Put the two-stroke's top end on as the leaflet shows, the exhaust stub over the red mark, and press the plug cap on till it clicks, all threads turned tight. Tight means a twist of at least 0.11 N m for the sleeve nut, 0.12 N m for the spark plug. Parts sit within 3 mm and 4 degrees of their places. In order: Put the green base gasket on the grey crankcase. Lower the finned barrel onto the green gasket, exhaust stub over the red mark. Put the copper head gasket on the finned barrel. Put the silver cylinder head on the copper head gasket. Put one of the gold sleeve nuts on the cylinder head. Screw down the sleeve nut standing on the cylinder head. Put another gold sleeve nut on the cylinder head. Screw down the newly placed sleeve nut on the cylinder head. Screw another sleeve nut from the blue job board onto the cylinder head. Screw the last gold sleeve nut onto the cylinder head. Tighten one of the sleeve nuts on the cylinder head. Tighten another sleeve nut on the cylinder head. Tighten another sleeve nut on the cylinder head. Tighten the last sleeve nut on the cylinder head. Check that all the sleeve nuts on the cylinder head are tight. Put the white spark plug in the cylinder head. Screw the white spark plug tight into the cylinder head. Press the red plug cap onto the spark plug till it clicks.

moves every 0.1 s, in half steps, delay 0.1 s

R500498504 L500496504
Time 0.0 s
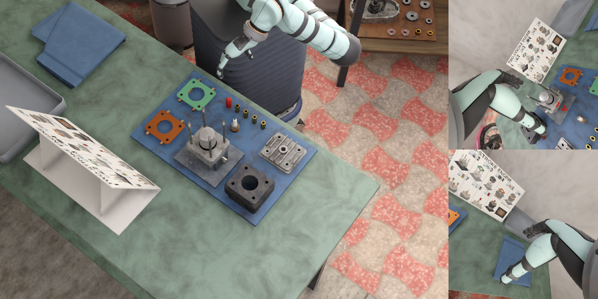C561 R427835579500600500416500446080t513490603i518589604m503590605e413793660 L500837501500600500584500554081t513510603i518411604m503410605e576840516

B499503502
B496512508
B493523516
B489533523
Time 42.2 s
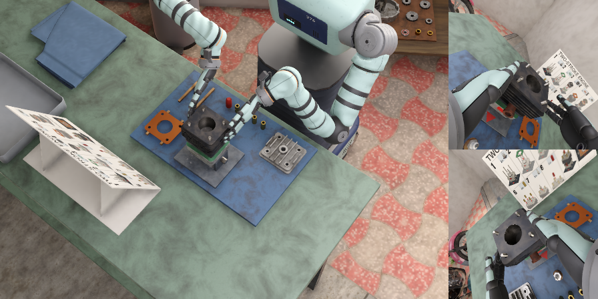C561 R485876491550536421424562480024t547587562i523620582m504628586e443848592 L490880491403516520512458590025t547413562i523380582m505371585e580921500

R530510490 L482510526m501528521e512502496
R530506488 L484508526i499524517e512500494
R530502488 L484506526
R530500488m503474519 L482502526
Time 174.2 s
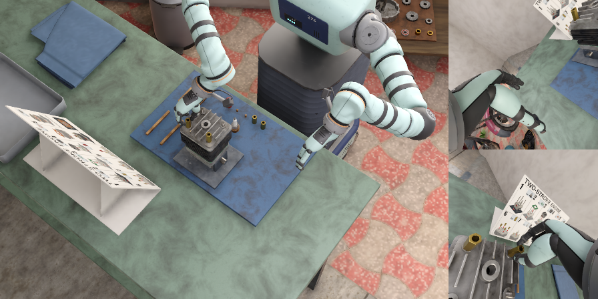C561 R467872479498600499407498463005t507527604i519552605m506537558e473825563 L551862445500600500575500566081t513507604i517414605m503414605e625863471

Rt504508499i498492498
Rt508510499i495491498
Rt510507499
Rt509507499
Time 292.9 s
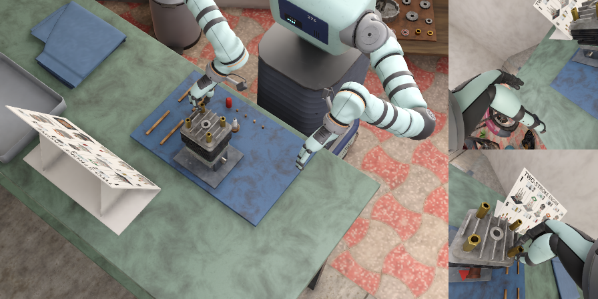C561 R476872492499600499407499463001t507529604i519547606m505538559e469820570 L550862445500600500575500566081t513507604i517414605m503414605e625863471

Rt507511496i498490496
R500498504
Ri499489496
Rt502501499i498498499
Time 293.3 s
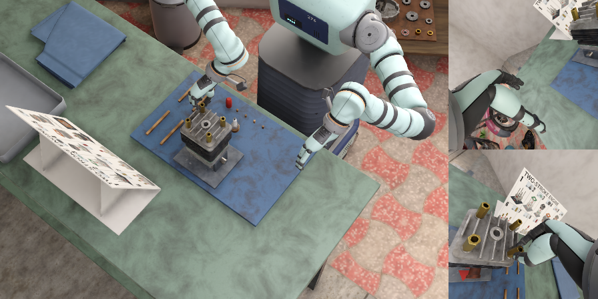C561 R476872492499600499407499463003t511528604i515549606m505538559e469820570 L550862445500600500575500566081t513507604i517414605m503414605e625863471

Rt502498499i499501499
Rt501497499i500502499
Rt499499499i502501499
Rt494501500i505500500
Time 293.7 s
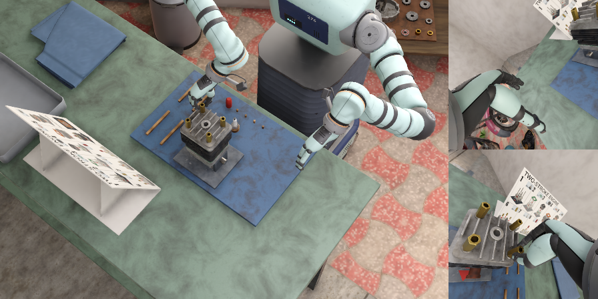C561 R476872492499600499407499463007t513525603i513551605m505538559e469820570 L550862445500600500575500566081t513507604i517414605m503414605e625863471

Rt491503500i508497500
Rt491505500i508495500
Rt496506500i504494499
Rt502508499i499492498
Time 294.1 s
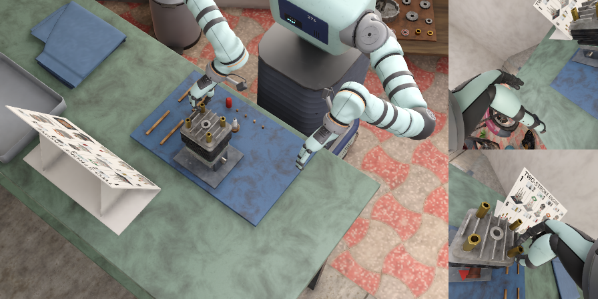C561 R476872492499600499407499463002t504528603i522548605m505538559e469820570 L551862445500600500575500566081t513507604i517414605m503414605e625863471

Rt507509499i495490498
Rt508510498i495490497
Rt509507499i496492498
Ri497492497
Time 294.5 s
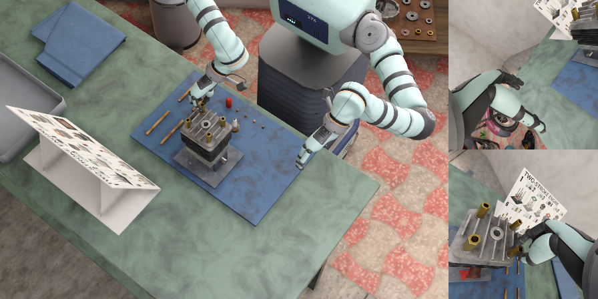C561 R476872492499600499407499463000t504530604i520546606m505538559e469820570 L551862445500600500575500566081t513507604i517414605m503414605e625863471

Rt509508498
Ri497491496
Rt508509497
Rt508510496i497490495
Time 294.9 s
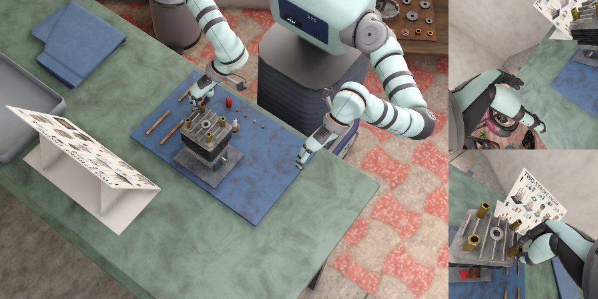C561 R476872492499600499407499463002t508528604i518548606m505538559e469820570 L550862445500600500575500566081t513507604i517414605m503414605e625863471

hold
hold
Rt505512496i501489496
Rt502500499i500500499
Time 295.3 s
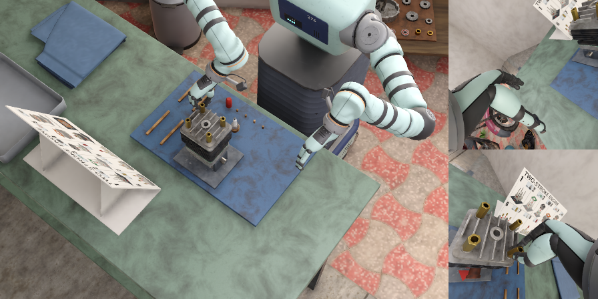C561 R476872492499600499407499463003t512527604i513549605m505538559e469820570 L550862445500600500575500566081t513507604i517414605m503414605e625863471

Rt501497499i500502499
Rt500498499
R500498502t496499500i504500500
Rt492502500i507498500
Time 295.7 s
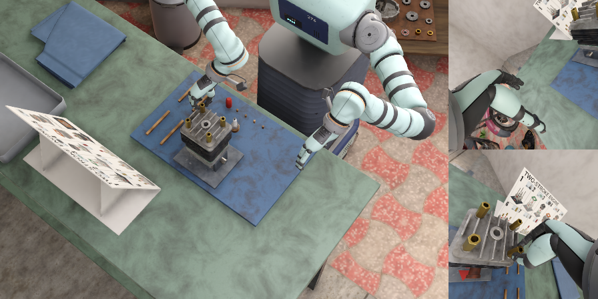C561 R476872492499600499407499463006t513525603i513551605m505538559e469820570 L550862445500600500575500566081t513507604i517414605m503414605e625863471

Rt491504500i509496500
Rt494506500i506495500
Rt499507500i501493499
Rt505509499i496491498
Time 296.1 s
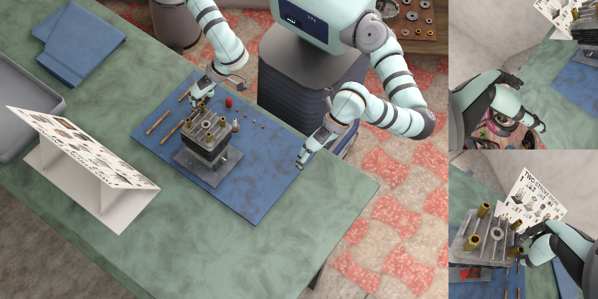C561 R476872492499600499407499463002t504528604i523547605m505538559e469820570 L551862445500600500575500566081t513507604i517414605m503414605e625863471

Rt508510498i495490497
Rt509508499i496493498
Ri497493497
Rt509508498
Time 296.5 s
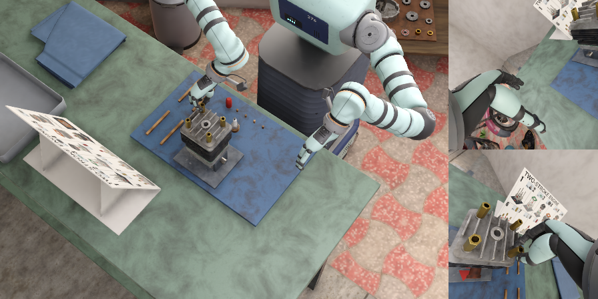C561 R476872492499600499407499463000t505530604i520545606m505538559e469820570 L551862445500600500575500566081t513507604i517414605m503414605e625863471

Rt509509497i497492496
R500498504
Rt508510496i497491496
Rt507511496
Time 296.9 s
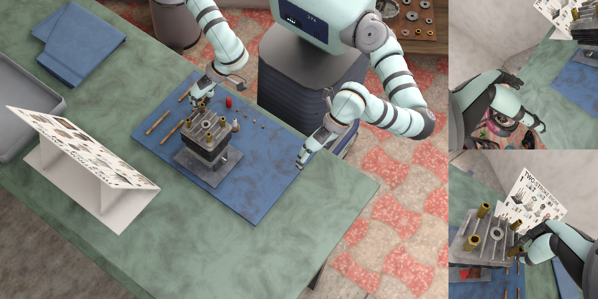C561 R476872492499600499407499463002t509528604i518548606m505538559e469820570 L550862445500600500575500566081t513507604i517414605m503414605e625863471

hold
hold
Rt502501499i498499499
Rt502498499i498502499
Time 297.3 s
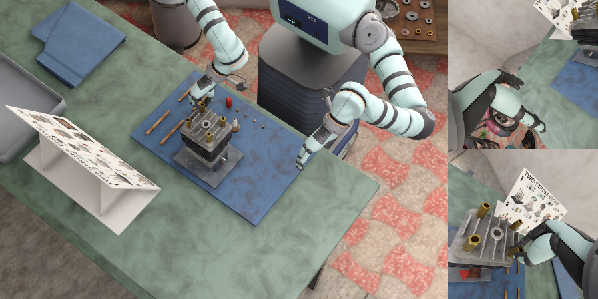C561 R476872492499600499407499463003t512527604i515549606m505538559e469820570 L550862445500600500575500566081t513507604i517414605m503414605e625863471

Rt501497499
Rt498499499i502501499
Rt494501500i507499500
Rt491504500i509496500
